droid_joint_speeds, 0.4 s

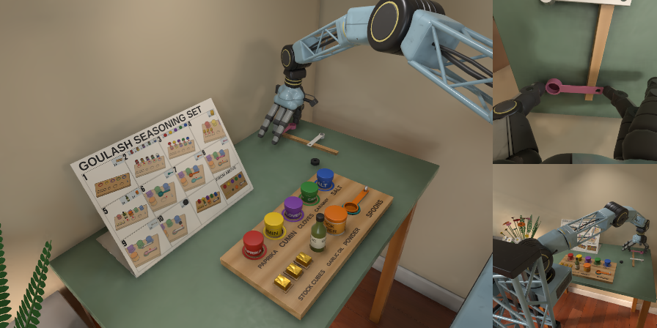R joints 31 76 16 44 -14 55 -118, 922 -390 25, 12 1 -99, -12 99 0, 107, tips 0 -67 176, 30 124 157, 0 63 178, -30 125 157. Torso joints 645. Camera 166 518 686, 60 -55 -58, -70 -72 -5

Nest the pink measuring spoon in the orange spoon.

[0.00, -0.04, 0.00, 0.03, 0.00, 0.01, 0.01, 0.40, 0.000, 0.008, 0.000, 0.000, -0.016, 0.014, 0.000, -0.013, 0.000, 0.000, -0.018, 0.015, 0.000]
